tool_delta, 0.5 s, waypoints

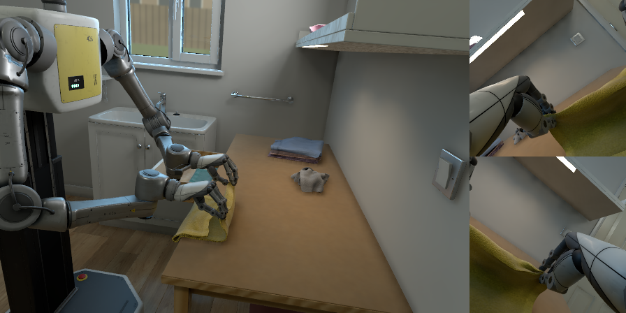R 2 470 836, 71 70 -10, 69 -71 -10, 1, tips 16 34 134, 25 52 135, 3 50 135, -12 51 131. L 33 468 1060, 70 70 -10, -70 71 9, 0, tips 16 -33 134, 25 -48 134, 8 -51 135, -11 -51 132. Base. Camera 1363, 3 33 94, 100 -8 0

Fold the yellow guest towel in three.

R500462481480500500499t503532487i494482491m503491495r500500500 L500539481520500501499t504468487i494515492m498509495r500500500 B500500500
